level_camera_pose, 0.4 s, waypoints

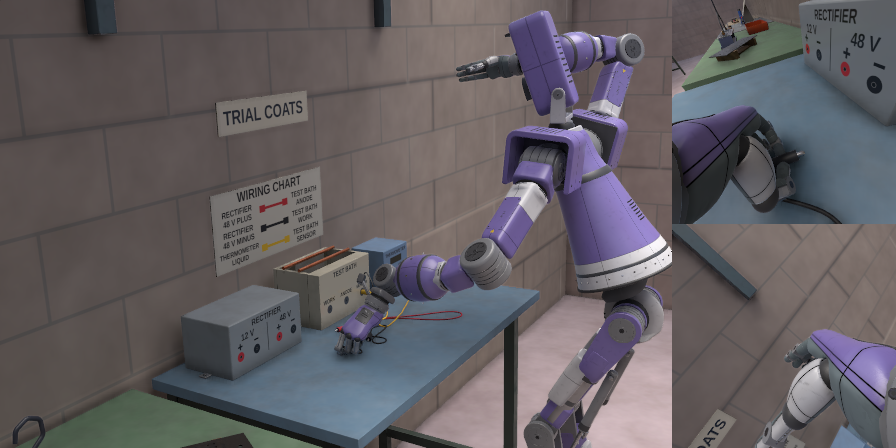R 376 104 2323, -98 17 -8, -7 6 100, 96, tips 15 -12 123, 21 106 124, 4 106 125, -13 107 122. L -9 788 1863, -27 94 21, 55 -3 83, 0, tips 18 -37 105, 20 -59 106, 7 -44 64, -10 -42 56. Base. Camera 784, -1 23 97, 100 5 0
R594526831402517492493506600096t500500500i500500500m500500500r500500500 L498697716473594521555497583000t500500500i500500500m500500500r500500500 B500500500

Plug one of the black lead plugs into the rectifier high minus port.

L492685717t502483489i502516491
